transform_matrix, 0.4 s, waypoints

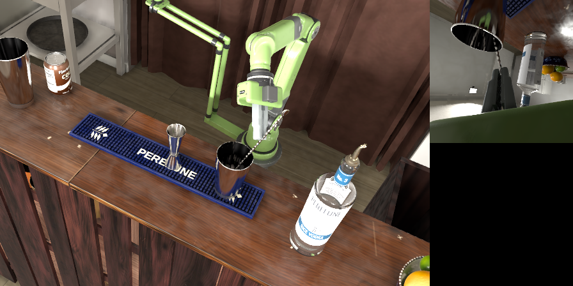R 341 109 199, 64 51 -58, -76 52 -38, 3. Camera 1034 332 952, -61 -30 -74, -56 82 13
matrix: -0.109 -0.762 0.638 0.341 -0.687 0.522 0.506 0.109 -0.719 -0.383 -0.580 0.199; gripper: 0.003

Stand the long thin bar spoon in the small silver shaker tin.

matrix: -0.109 -0.762 0.638 0.341 -0.687 0.522 0.506 0.109 -0.719 -0.383 -0.580 0.194; gripper: 0.000
